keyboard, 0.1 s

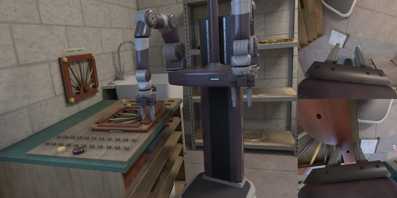R -41 375 1202, 1 100 6, 94 1 -33, 39. L 354 277 957, 0 100 0, 96 0 -29, 47. Base. Camera 435, -2 22 97, 99 10 0

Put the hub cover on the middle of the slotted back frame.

R> f1 s1 x10
